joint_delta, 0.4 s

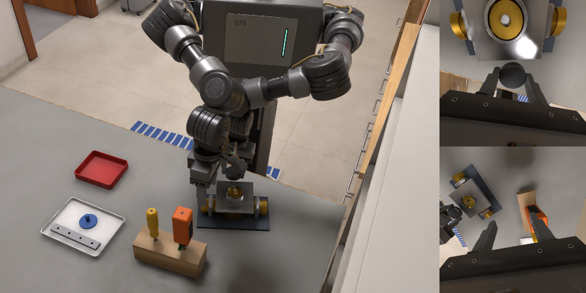R joints 116 -2 -132 60 -65 43 -104, 644 -106 266, 0 0 -100, 97 -24 0, 64. L joints 100 -11 -115 100 -62 6 8, 411 -46 95, 0 0 -100, -21 -98 0, 48. Torso joints 749. Base. Camera 1359 -41 1094, -73 -4 -69, -9 100 3

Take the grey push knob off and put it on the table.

R499499500499501500500500 L420438478484499428545487 T501 B500500500
